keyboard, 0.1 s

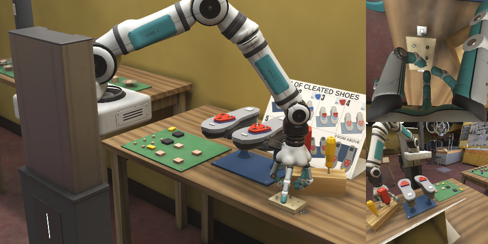R 329 757 1436, 0 100 0, 100 0 -9, 17, tips 0 -17 132, 112 -36 130, 10 14 132, -10 13 132, -112 -37 129. Base. Camera 809, -1 35 94, 100 2 0

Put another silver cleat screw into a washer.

> f3 x1
